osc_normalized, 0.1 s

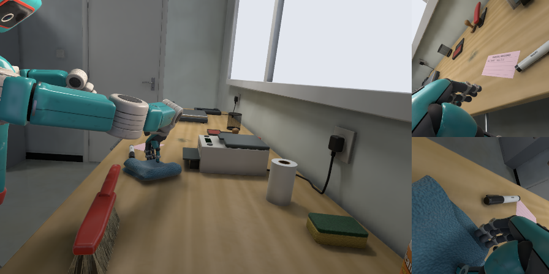R 441 -89 28, -2 -17 -99, 11 98 -17, 35, tips 10 8 82, 14 53 83, 2 53 82, -8 53 80, -18 53 74. L 439 190 103, 6 -1 -100, -97 25 -6, 63, tips 10 8 81, 14 -68 82, 3 -70 83, -9 -70 81, -18 -67 68. Camera -61 -677 287, 77 60 -22, 63 -77 9

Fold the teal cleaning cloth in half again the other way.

[0.000, 0.000, 0.000, 0.000, 0.000, 0.000, -0.10, 0.000, 0.000, 0.000, 0.000, 0.000, 0.000, 0.000, 0.000, 0.000, 0.000, 0.000, 0.000, 0.000, 0.000, 0.000, 0.000, 0.000, 0.000, 0.000, 0.000, 0.000, -1.00, 0.000, 0.000, 0.000, 0.000, 0.000, 0.000, 0.000, 0.000, 0.000, 0.000, 0.000, 0.000, 0.000, 0.000, 0.000]
